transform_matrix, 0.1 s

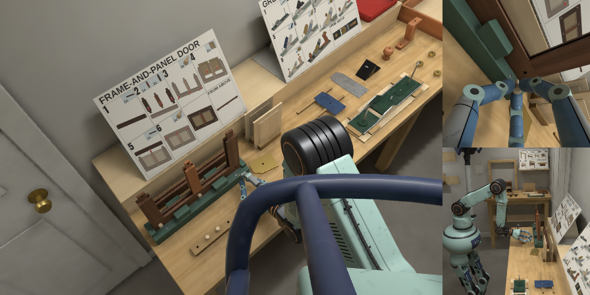R 539 108 917, 90 30 -32, 43 -77 48, 8, tips 0 -11 146, 11 6 146, -11 7 146. Base. Camera 26 263 1890, 56 -11 -82, -32 -94 -10
matrix: 0.107 0.426 0.898 0.539 0.568 -0.768 0.296 0.108 0.816 0.479 -0.324 0.917; gripper: 0.008; thumb: 0.000 -0.011 0.146; index: 0.011 0.006 0.146; middle: -0.011 0.007 0.146
base: 0.000 0.000 0.000

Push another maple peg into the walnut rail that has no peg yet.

matrix: -0.063 0.338 0.939 0.548 0.501 -0.803 0.322 0.104 0.863 0.490 -0.118 0.917; gripper: 0.000; thumb: 0.000 -0.006 0.143; index: 0.004 0.003 0.142; middle: -0.004 0.003 0.142
